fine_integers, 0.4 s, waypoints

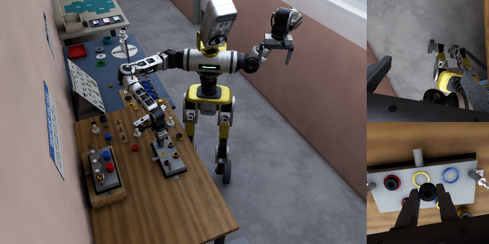R 474 -219 975, -1 -1 -100, -81 -59 1, 27. L 274 297 1380, 0 0 -100, 0 -100 0, 110. Base. Camera 1439 64 2097, -71 -12 -70, -14 99 -3
47445,-21924,97468,27919,-14239,-60,2718,27425,29670,138021,31414,7,7,11000,0,0,0

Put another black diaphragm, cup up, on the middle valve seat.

48487,-20918,96166,28030,-14114,21,2326,27380,29647,138032,31407,6,7,11000,-2,-2,-2
